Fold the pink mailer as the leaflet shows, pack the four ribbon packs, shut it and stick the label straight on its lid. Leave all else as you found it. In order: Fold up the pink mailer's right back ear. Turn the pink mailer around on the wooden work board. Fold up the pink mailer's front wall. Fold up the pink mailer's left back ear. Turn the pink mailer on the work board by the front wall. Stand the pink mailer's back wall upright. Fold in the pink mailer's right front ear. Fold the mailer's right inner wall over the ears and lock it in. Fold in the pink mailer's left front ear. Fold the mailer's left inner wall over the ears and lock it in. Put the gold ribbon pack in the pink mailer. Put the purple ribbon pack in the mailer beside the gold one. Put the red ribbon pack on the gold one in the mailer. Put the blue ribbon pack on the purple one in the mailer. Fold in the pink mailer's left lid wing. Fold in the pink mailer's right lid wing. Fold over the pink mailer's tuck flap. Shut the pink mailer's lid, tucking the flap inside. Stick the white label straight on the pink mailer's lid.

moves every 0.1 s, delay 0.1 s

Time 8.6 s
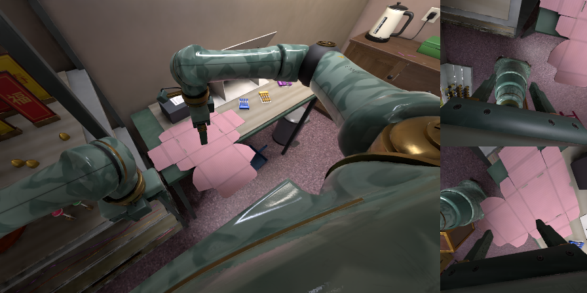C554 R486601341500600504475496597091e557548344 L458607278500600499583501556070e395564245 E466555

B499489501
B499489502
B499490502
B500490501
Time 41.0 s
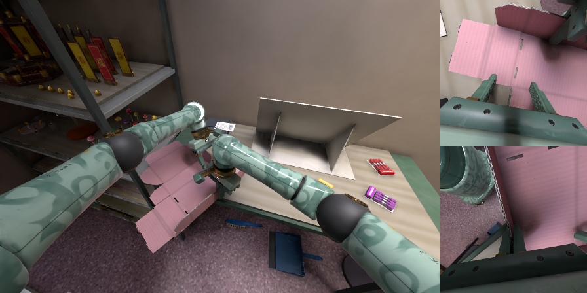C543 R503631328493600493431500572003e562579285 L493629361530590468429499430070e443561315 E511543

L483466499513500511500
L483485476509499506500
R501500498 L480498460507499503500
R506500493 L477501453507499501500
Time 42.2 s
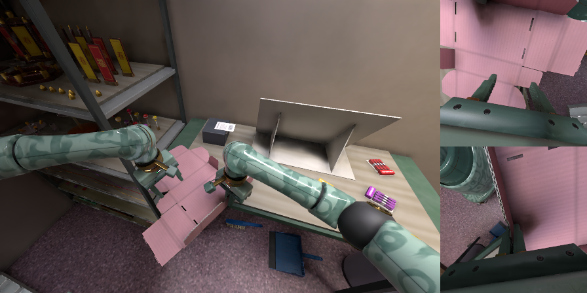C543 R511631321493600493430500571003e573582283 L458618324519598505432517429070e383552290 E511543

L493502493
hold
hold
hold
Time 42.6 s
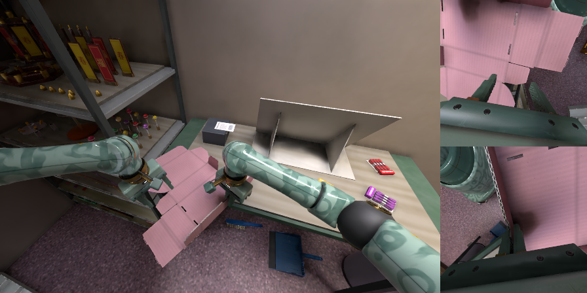C543 R511631320494600493429501571003e573581283 L453619319520598506432519429070e378551284 E511543

hold
hold
R500500499 L500500499
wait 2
R500500499
hold
L500500499
L500512497500500499500
L501528494501500498500
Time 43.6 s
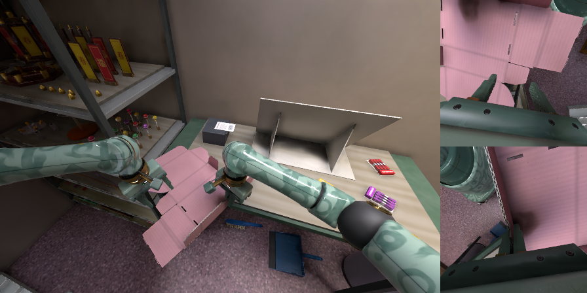C543 R511631320494600493430501571003e573582283 L453620319520598506432519429070e378551284 E511543

L502533495502500497500
L502528498503500497500
L505517504503500497500e503505502
L510505508503500498500
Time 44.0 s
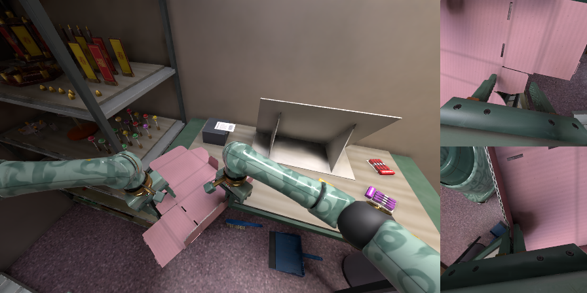C543 R511631320494600493430501571003e573582283 L453630317523597508432522430070e379556283 E511543

L510493508
L506486504
L508479505498500501500
L512475510496500502500
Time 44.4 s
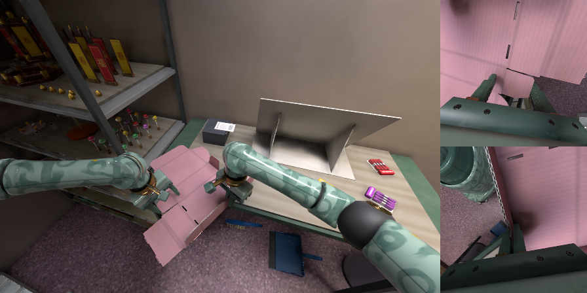C543 R512631321495600493430501571003e573581283 L456632320525596511432525431071e380556285 E511543

L521476520496500503500
L529482528497499503500
L531496529497499502500
L527510526497500502500
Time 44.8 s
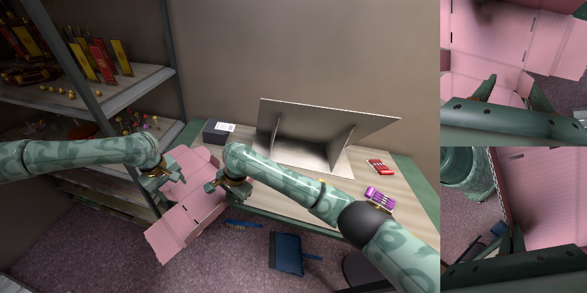C543 R511631321495600494430501572003e573582283 L463622328520598505431518429070e388554295 E511543

L519519519497500503500
L513522512497500503500
L507515506
hold
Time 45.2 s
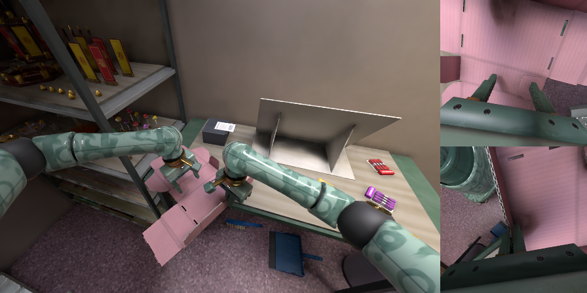C543 R511631320494600493430501571003e573582283 L472629336515599499431510429070e401558304 E511543

L496492497
L492478492
L483477483500499501500
L476486475497500502500
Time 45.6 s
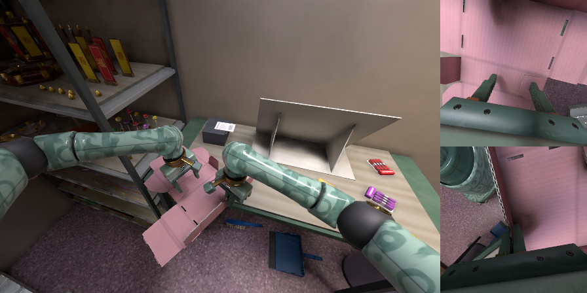C543 R511631320494600493430501571003e573582283 L471626335515599499431510429070e400556303 E511543

L477502475487501494500
L484512479475502482500
L489516483469502475500
L491514486470501475500
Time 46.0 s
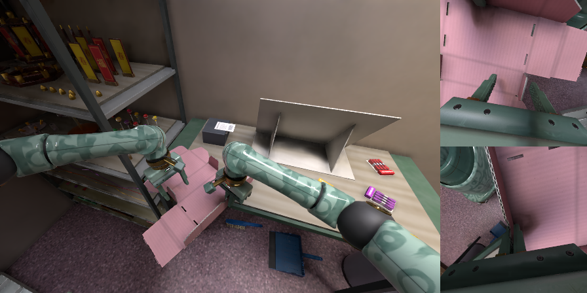C543 R511631320494600493429500571003e573582283 L463625326525595481431504428070e391556297 E511543

L494509490479500482500
L498503495490500492500
hold
L500499499500500500500
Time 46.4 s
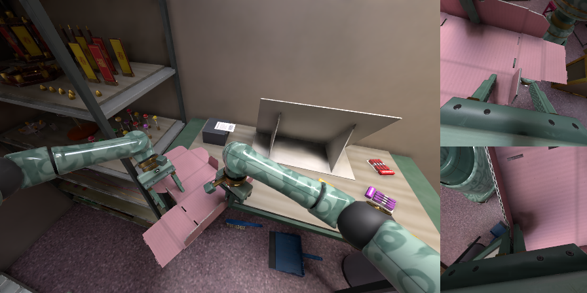C543 R511631320494600493429501571003e573582283 L460629322548575454431500428070e391562295 E511543

hold
hold
L498500502500501500460
L497500504500501500460
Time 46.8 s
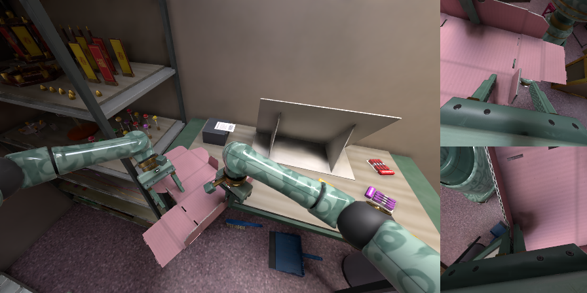C543 R511631320494600493429501571003e573582283 L460629322548575454431500428070e391562295 E511543

L498500503500500500460
L499499500500500500460
hold
L500499499501500501500
